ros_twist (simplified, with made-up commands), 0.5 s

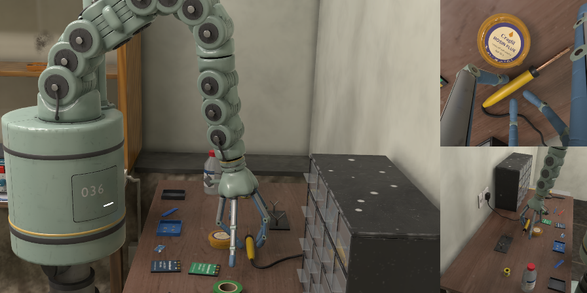R 394 271 24, 18 17 -97, 69 68 24, 35, tips 0 -24 191, 135 -44 169, 14 19 191, -14 19 191, -135 -44 169. Camera 1235 -693 626, -68 68 -27, 70 71 3

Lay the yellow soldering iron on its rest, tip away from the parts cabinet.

twist: {linear: {x: 0.000, y: 0.000, z: -0.009}, angular: {x: 0.00, y: 0.00, z: 0.00}}
gripper: {position: 0.034}
thumb: {thumb_x: 0.000, thumb_y: 0.002, thumb_z: 0.001}
index: {index_x: 0.000, index_y: 0.000, index_z: 0.000}
middle: {middle_x: -0.001, middle_y: -0.002, middle_z: 0.000}
ring: {ring_x: 0.001, ring_y: -0.002, ring_z: 0.000}
little: {little_x: 0.001, little_y: 0.000, little_z: 0.000}
